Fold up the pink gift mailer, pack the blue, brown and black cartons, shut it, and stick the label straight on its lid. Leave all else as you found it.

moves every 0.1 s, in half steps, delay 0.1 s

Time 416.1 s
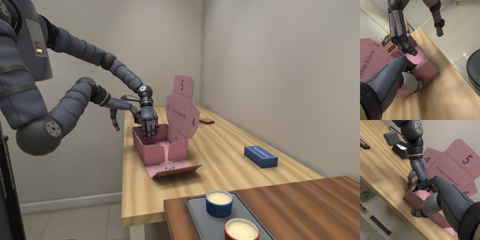C514 R444561480517597517585477547064t515511625i521588626m504593625r488595622l473595606e416542382 L462579494503599488477513596004t516465624i522445626m504446625r487446621l472448609e404498568

hold
hold
Lt501486495i498510496m500501500l501500500
hold
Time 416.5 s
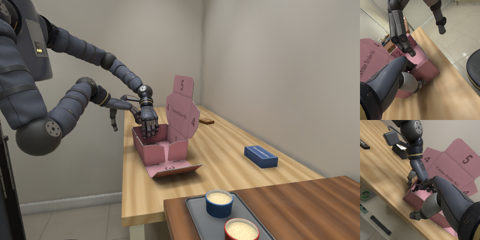C514 R444561480517597517585477547079t515499624i521594626m504594625r488595622l473593607e416542382 L462579494503599488477513596004t516465624i521445626m504445625r487446621l473447609e404498568

hold
R499514508500502500500
R499526516500504500500
R497528514
R497522508
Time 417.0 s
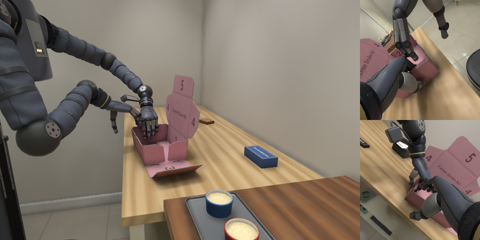C514 R444565483517597516586477545079t515499624i521594626m504594625r488595622l473593607e414543384 L462579494503599487477513596004t516465624i520445626m504445625r487446621l473447609e404498568

R499516502
R500516500
R502518501m500501500
R502522501
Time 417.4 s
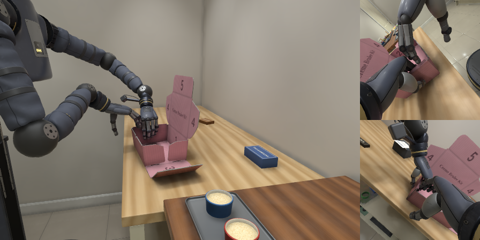C514 R444567483518597518586475545080t515499624i520596625m504594625r488595622l473593607e413544384 L462579494503599488476513596004t515465624i520445626m504445625r487446621l473447609e404498568

Ri501498500
R503518499 Lm500503499l499500500
Ri501495501m500501500
R503516499496500505500
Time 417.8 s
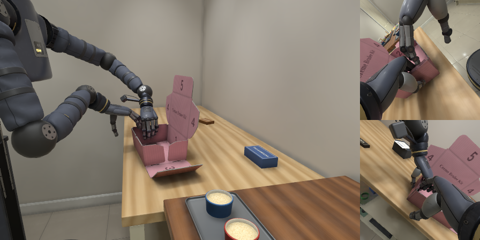C514 R444567483519596519586474545081t515499624i521598624m504594625r488595622l473593607e412544383 L462579494503599488476513596004t515465624i520445626m504446625r487446621l472447609e404498568

Ri501494501
R506510496i501493501 Lt503482493i500512496m501503498l500501500
R514482477494498506500i501492501e523488487 Lt504470485i499519492m501507496r501502499l501502499
R524452453491496508500e538476469 Lt506461478i499525488m501510495r501503499
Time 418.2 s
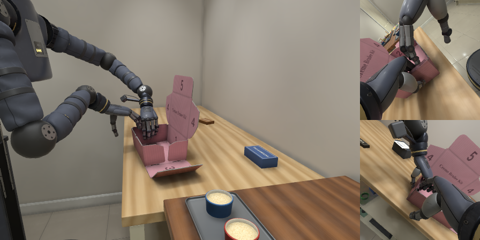C514 R445566481518597518586475545080t515499624i522594625m504594625r488595622l473593607e414543382 L462579494503599487477513596003t516464623i522445626m504446625r488446621l472448609e404498568

R535446427490492505500i500498501e541462442 Lt505462478i497526487
R544460409490490505500i499503500e537450417 Lt504461477i495528486m500511495
R548472402490488505500e530442407 Ll500501500
R547478404490488505500e524436405
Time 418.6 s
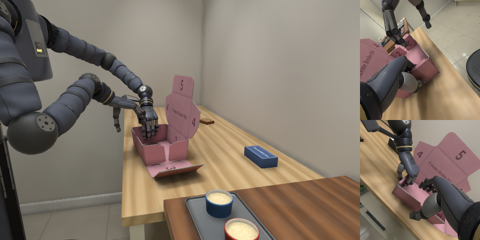C514 R453557463514598512583482553079t515499624i521593626m504595625r488595622l473593607e421533366 L462579494503599487477513596002t516463623i521445626m503446625r488447620l473448609e404498568

R549484405489490507500i500501500e516430408
R551490405487492506500e508428414
R552498404487494506500e501428422 L500504500m502512494
R552504404487496508500e497430429 L500506500
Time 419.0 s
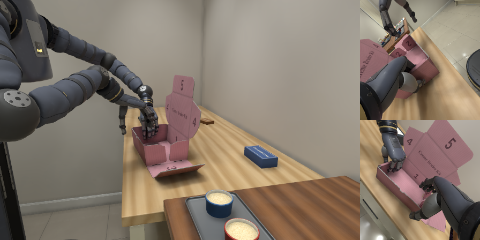C514 R464555443509600504580490559080t515499624i521594626m504595625r488595622l473593607e423518347 L462579494503599487477513596002t516463623i521445627m502447625r488447620l472448609e404498568

R552506404487496508500
R554506404487496508500
R553508406487496508500 L500506500502500501500
R555506407487496508500
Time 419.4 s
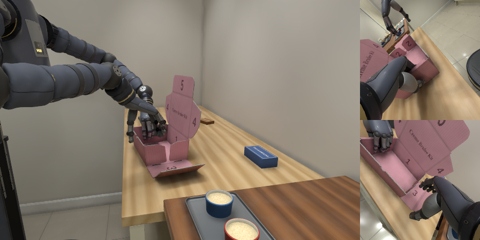C514 R474556422503600494578501562080t515499624i521594626m504595625r488595622l473593607e421504335 L462579494503599488477513596002t516463623i521445626m502447625r488447620l472448609e404498568

R554506404491496508500
R554508402495496509500 Lm503512493l499501500
R552510404507496511500
R550510409521498513500
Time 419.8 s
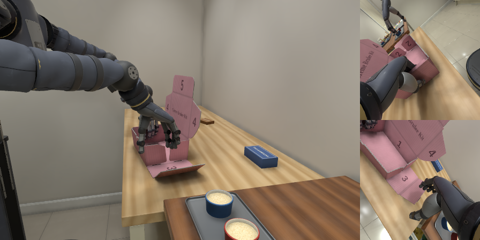C514 R485558401496600492576508565080t515499624i521594626m504595625r488595622l473593607e418495329 L462579494503599488477512596002t516463623i521445626m503447625r488447620l471449609e404498568

R541528423526500511500
R532546443525500508500 Lr500501500l501502500
R517536470515500505500
R507514492
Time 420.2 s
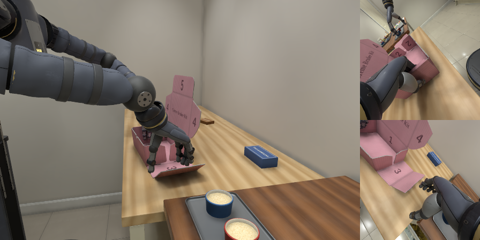C514 R492565389490599509576502565080t515499624i521594626m504595625r488595622l473593607e416494327 L462579494503599488477512597002t516463623i521445626m503447625r488447621l472449610e404498568

R499502502
hold
hold
hold
R506526502513500505500
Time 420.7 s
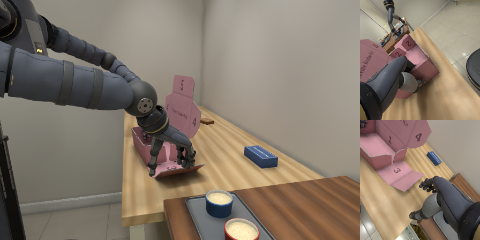C514 R492565389490599509576502565080t515499624i521594626m504595625r488595622l473593607e416494327 L462579494503599488477512597002t516463623i521445626m503447625r488447621l472449610e404498568

R509550503529498508500
R510562508535498508500
R507560511533498507500
R499552521527500507500 Lt504462478m502513493l501502499
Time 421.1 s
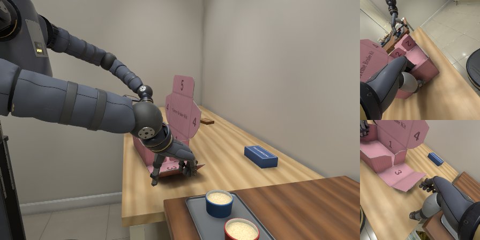C514 R493575391485595528575493566080t515499624i521594626m504595625r488595622l473593607e416505333 L462579494503599488477512597002t516463623i521445626m503447625r488447621l472449610e404498568

R492538529517500506500
R486520535508500503500
R485506539e502500501 Lm504514492r500501500
R483498543
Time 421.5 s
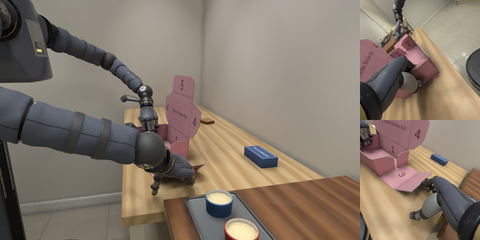C514 R491581397482591538575488565080t515499624i521594626m504595625r488595622l473593607e416510336 L462579494503599488477512597002t516463623i521445626m501447625r488447621l471450609e404498568

R485492544
R483480543498500495500
R483464543493498489500
R483454543494492481500
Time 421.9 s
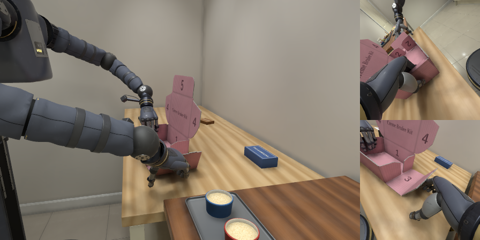C514 R488578406484592537575487565080t515499624i521594626m504595625r488595622l473593607e416507334 L462579494502599488477512597002t516463623i521445626m501447625r488448621l471450609e404498568

R485450544498488474500
R486460540503482473500i501501499
R490472537506476475500i502502499
R495484534512474477500 Lt504461477i498529485m504515491r500501500l502501500
